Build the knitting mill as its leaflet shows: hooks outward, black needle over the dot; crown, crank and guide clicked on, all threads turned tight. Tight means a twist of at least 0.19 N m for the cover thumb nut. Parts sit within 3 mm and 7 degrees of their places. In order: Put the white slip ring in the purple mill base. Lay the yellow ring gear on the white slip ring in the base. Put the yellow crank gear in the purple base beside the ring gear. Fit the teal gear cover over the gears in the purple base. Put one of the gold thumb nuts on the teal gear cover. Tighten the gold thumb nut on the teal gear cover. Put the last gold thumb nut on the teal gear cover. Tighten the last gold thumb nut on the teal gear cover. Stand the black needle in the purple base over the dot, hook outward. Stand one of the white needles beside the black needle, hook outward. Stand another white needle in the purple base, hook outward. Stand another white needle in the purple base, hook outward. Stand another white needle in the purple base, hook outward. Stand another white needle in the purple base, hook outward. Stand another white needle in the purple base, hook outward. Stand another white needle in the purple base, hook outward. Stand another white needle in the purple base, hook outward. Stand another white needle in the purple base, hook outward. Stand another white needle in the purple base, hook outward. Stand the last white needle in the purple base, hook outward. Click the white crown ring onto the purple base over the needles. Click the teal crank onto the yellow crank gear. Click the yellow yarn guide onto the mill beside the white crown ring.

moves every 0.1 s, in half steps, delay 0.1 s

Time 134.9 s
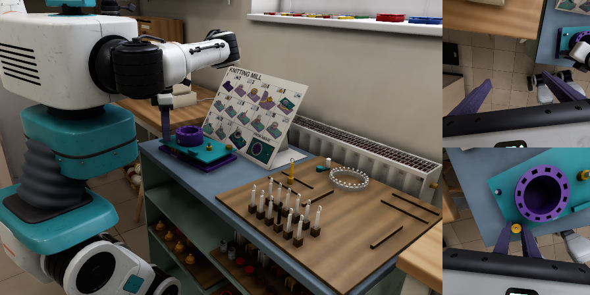C524 R450619530500600500524500403023e499531476 L402561566500600500578500438128e332487540

R500500500500502500511
hold
hold
hold
hold
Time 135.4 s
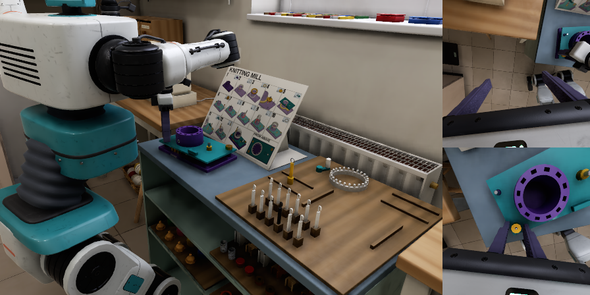C524 R450619530500600500523500403034e499531476 L402561566500600500578500438128e332487540

hold
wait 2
R500474500
R502450498500498500500
R513438482500484500500
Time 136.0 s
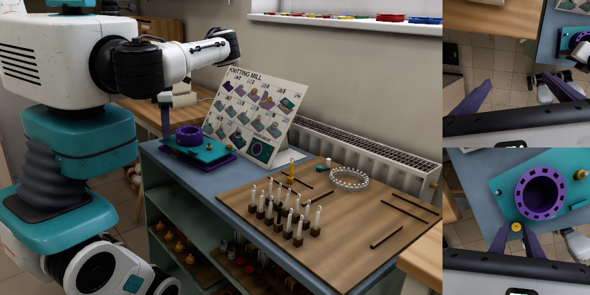C524 R450615530500600500523500403034e499530476 L402561566500600500578500438128e332487540

R530442459500466500496
R552464431500442500500
R567486409498422500493
R573496399498414500500
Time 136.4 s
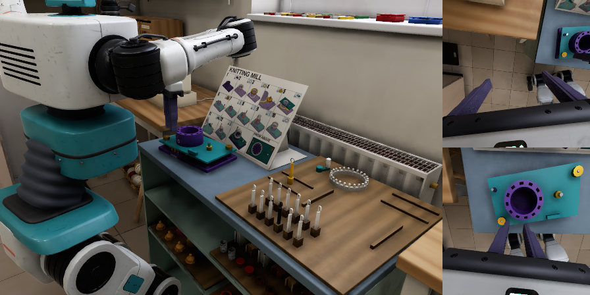C524 R459605518500600501554501416029e509523468 L402561566500600500578500438128e332487540

R573498397498412498500
R573498397498410498500
R575498397498410498495
R577500397498412498500e552494378
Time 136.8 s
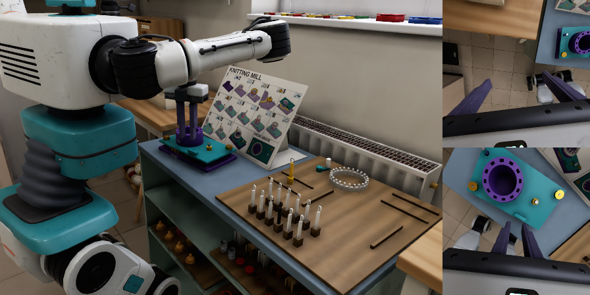C524 R475604496500600501595500469022e526522447 L402561566500600500578500438128e332487540

R575500395496412499500
R573498395496410501500
R575498397498410500496
R575500399498414498500
